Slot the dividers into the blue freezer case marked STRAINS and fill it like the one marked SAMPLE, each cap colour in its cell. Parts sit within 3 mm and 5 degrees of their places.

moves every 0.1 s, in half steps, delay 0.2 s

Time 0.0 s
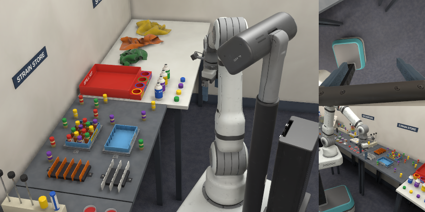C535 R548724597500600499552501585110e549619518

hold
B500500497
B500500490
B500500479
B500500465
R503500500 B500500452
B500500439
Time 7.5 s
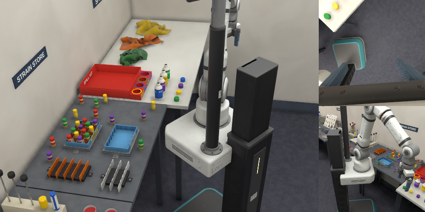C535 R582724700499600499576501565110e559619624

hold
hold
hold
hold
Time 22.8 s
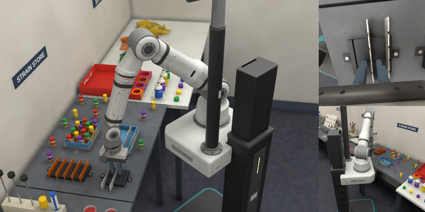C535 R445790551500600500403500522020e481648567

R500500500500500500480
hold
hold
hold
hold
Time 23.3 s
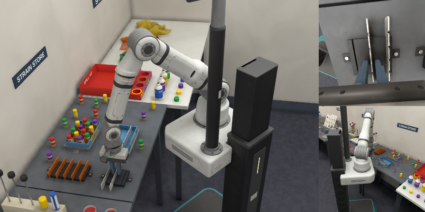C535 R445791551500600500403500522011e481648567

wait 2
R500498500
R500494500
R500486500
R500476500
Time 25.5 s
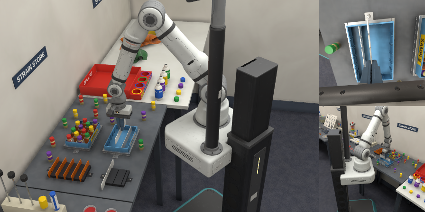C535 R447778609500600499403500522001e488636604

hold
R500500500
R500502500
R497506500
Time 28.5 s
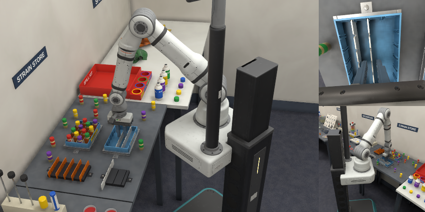C535 R447789610500600500403500522020e480644606

R499452496
R498444486
R494454464
R489472439501500499500
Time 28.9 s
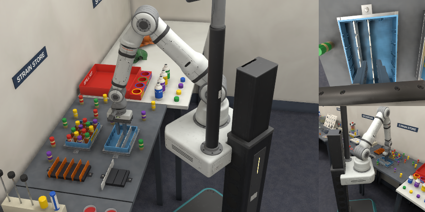C535 R447783610500600500403500522020e484640605

R483488412
R481496392
R479500380
R479502378
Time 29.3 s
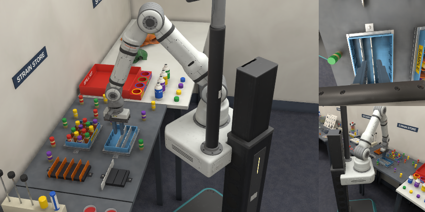C535 R445777598500600501403500522020e488636597

R478508376
R479514380499502501500
R483528393
R485536413
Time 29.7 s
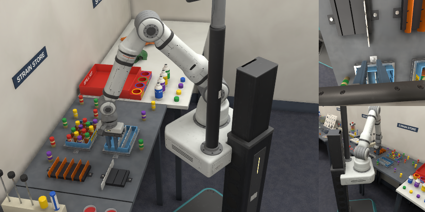C535 R440777573500600501403500522020e486639583

R489534442
R493524466
R498512486
hold
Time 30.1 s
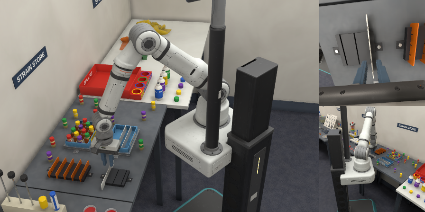C535 R437783556500600501403500523020e482646571

hold
R501504501
R500510500500498500500
R500518500
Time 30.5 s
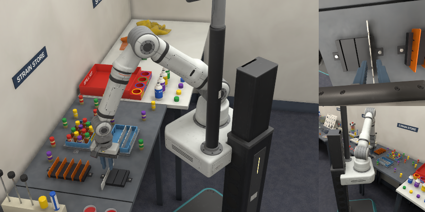C535 R436785553500600501403500523020e481647570

R500524500499498499500
R501522501
R501516501
hold
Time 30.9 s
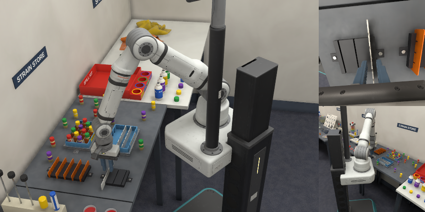C535 R436788553500600500402500522020e479650569

hold
hold
R500500500500500500480
hold
hold
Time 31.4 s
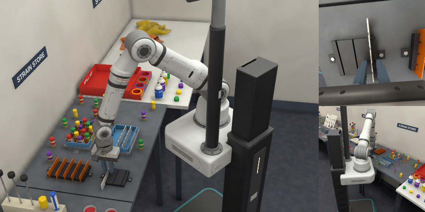C535 R436790553500600500402500522020e478651569

hold
hold
hold
hold
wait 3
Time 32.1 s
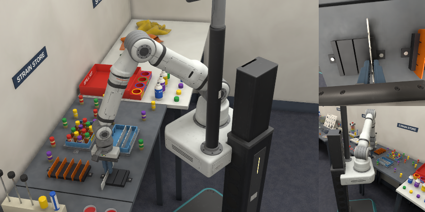C535 R436790553500600500402500522004e478651569

R500498500
R500494500
R500488500
R500478500
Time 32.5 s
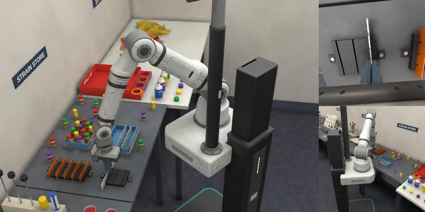C535 R436790553500600500402500522001e478651569

R501462504
R501438513
R502428531
R502432558
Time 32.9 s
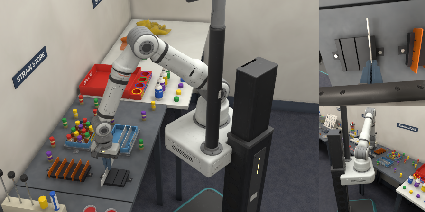C535 R437784554500600500402500522001e480648570

R505452588
R507474611
R508490623
R508498629501500501500
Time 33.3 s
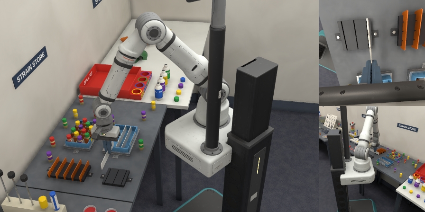C535 R438772568500600500402500522001e488638579

R508502629
R507504628
R507516613501502499500
R507530592
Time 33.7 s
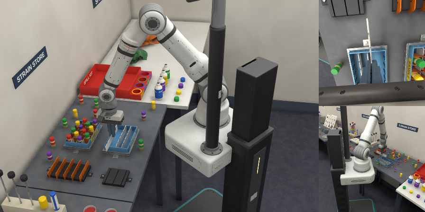C535 R439772594499600499402500522001e489635593

R503536562
R502532534
R501520513
R500508503
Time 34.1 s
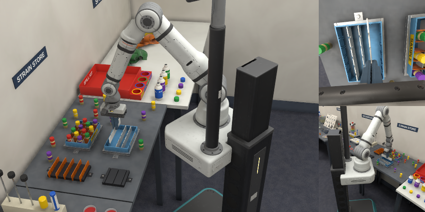C535 R440776610500600499403500523001e487638604

R500502500501500501500
hold
hold
R500500500
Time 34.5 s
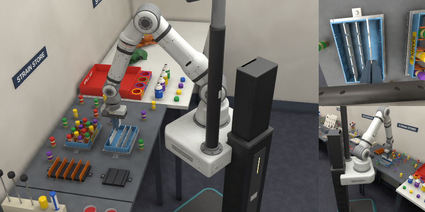C535 R441779612500600500403500523001e485640606

R500506500
R500510500
R497512500
R497510500
R500510500
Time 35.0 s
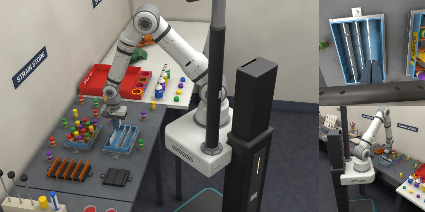C535 R441780612500600500403499523001e484640606

R503510500
R503512500
R500512500
R500510500
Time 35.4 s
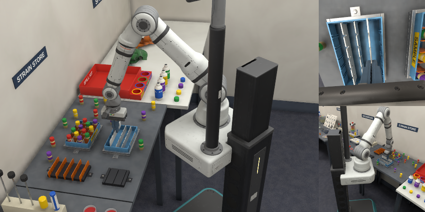C535 R440782612499600500403499523001e482642606

R500510500
R500512500
R500512500
R500510500
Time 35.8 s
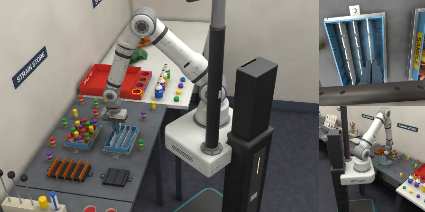C535 R440785612499600500403499523001e481643606

R500510500
R500510500
R500508500
R500504500
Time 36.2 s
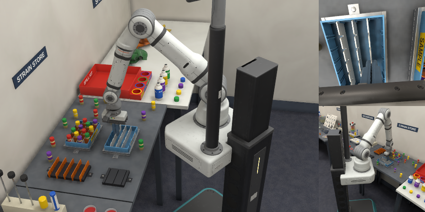C535 R440787612500600500403499523001e479645606

hold
hold
R500500500501500499519
hold
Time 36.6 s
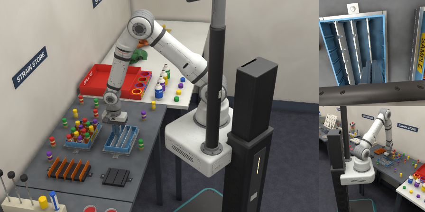C535 R440788612499600500403499523001e478646606

hold
hold
hold
hold
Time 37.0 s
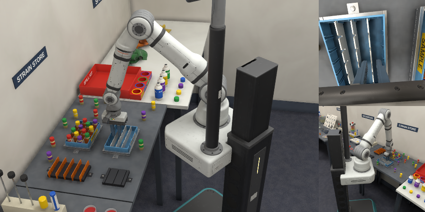C535 R440789612500600501403500523020e478646606

R500494500
R500484500
R500468497
R499450496
R492446483
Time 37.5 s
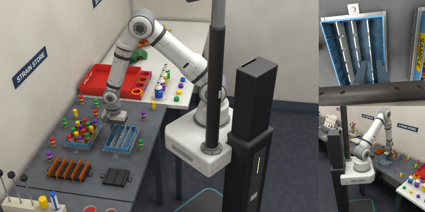C535 R440786612500600501403500523020e479645606

R483458467
R469476444
R459490421
R451498403
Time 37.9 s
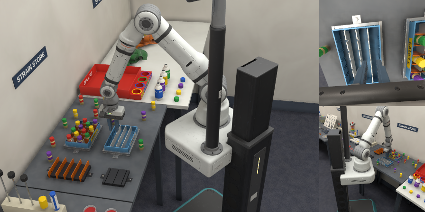C535 R439778608500600501403500523020e485639603

R446500395
R443500392
R444502390497500500500
R444504390
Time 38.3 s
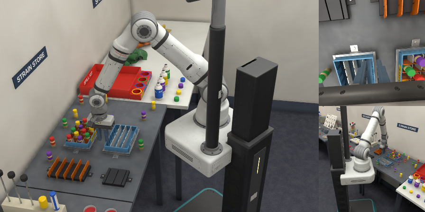C535 R429776590500600501403500523020e481642592

R444508393
R448518401
R458534414
R468538434
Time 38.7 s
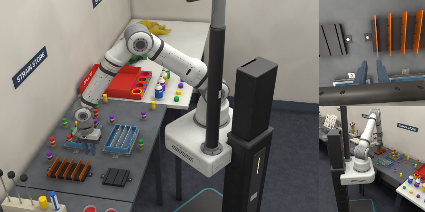C535 R415778564501600501403500522020e476649580

R479530457
R487516477
hold
hold
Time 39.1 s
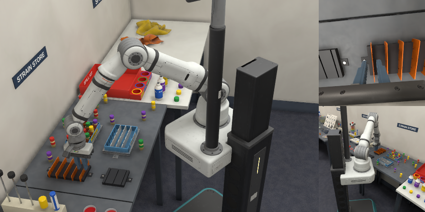C535 R409784552501600500403501523020e471659572

hold
hold
R500506500500498500500
R500512503
